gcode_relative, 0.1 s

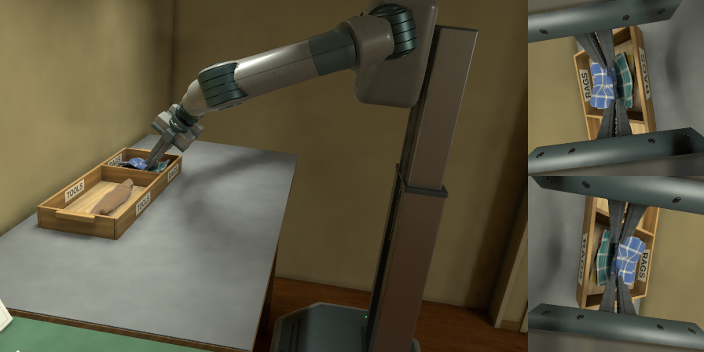R 741 -44 78, 56 14 -82, 83 -2 56, 5. L 737 54 78, 55 -14 -82, -83 2 -56, 3. Base. Camera 225 1503 604, 9 -94 -34, -99 -13 10

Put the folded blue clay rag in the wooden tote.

T1 G91 G1 X-1.6 Y-0.2 Z0.3 A0.2 B-0.1 C0.5 S0.0
T2 G91 G1 X-2.3 Y0.3 Z-0.1 A0.0 B0.0 C0.5 S4.5
